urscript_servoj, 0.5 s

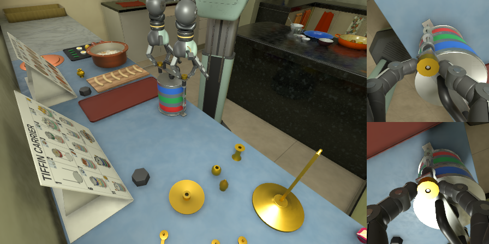R joints 111 32 -117 111 -70 11 36, 493 -157 1079, 0 0 -100, -65 76 0, 22, tips 0 -21 144, 23 89 140, 0 19 146, -23 91 138. L joints 116 -1 -129 84 -52 30 -65, 562 -7 1079, -1 0 -100, 50 -87 0, 21, tips 0 20 144, 23 -93 138, 0 -19 146, -23 -91 138. Torso joints 867. Base. Camera 1237 248 1456, -70 -26 -67, -37 93 2
servoj([1.9363, 0.5628, -2.0334, 1.9335, -1.2196, 0.1932, 0.6202]) # right
rq_move(211) # right
set_thumb([0.000, -0.021, 0.144]) # right
set_index([0.023, 0.089, 0.140]) # right
set_middle([0.000, 0.019, 0.146]) # right
set_ring([-0.023, 0.091, 0.138]) # right
servoj([2.0186, -0.0160, -2.2591, 1.4618, -0.9146, 0.5191, -1.1265]) # left
rq_move(212) # left
set_thumb([0.000, 0.020, 0.144]) # left
set_index([0.023, -0.093, 0.138]) # left
set_middle([0.000, -0.019, 0.146]) # left
set_ring([-0.023, -0.091, 0.138]) # left
set_torso([0.867])
set_base([0.000, 0.000, 0.0000])

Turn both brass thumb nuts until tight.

servoj([1.9306, 0.5676, -2.0226, 1.9300, -1.2295, 0.1952, 0.8622]) # right
rq_move(242) # right
set_thumb([0.000, -0.012, 0.142]) # right
set_index([0.023, 0.084, 0.143]) # right
set_middle([0.000, 0.005, 0.141]) # right
set_ring([-0.023, 0.081, 0.144]) # right
servoj([2.0212, -0.0229, -2.2637, 1.4564, -0.9146, 0.5274, -1.4107]) # left
rq_move(242) # left
set_thumb([0.000, 0.012, 0.142]) # left
set_index([0.023, -0.089, 0.140]) # left
set_middle([0.000, -0.004, 0.141]) # left
set_ring([-0.023, -0.088, 0.141]) # left
set_base([0.000, 0.000, 0.0002])
